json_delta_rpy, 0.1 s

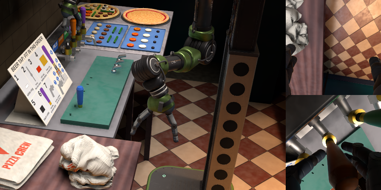R 698 -266 199, -10 -16 -98, -53 -83 18, 28, tips 0 -23 145, 12 22 147, -12 22 146. L 183 516 167, 10 17 -98, -100 -1 -10, 126, tips 0 75 145, 12 -74 147, -12 -74 147. Base. Camera 107 1697 994, 9 -86 -50, -99 -14 6

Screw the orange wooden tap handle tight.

{"right": {"rotation": {"roll": 0.2, "pitch": 0.0, "yaw": 11.4}, "grip": 0.23}}
